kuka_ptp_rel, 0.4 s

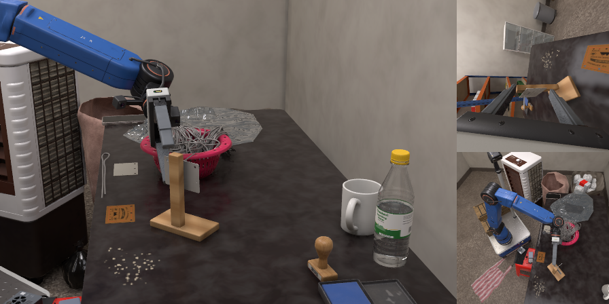R joints -38 16 100 -73 70 -157, 982 172 138, 70 -60 -39, -27 28 -92, 88. Camera 1749 -672 564, -55 76 -34, 81 59 0

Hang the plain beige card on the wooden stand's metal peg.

PTP_REL {A1 -2.65, A2 0.74, A3 -3.04, A4 2.02, A5 2.55, A6 3.13}
GRIP(70.3)
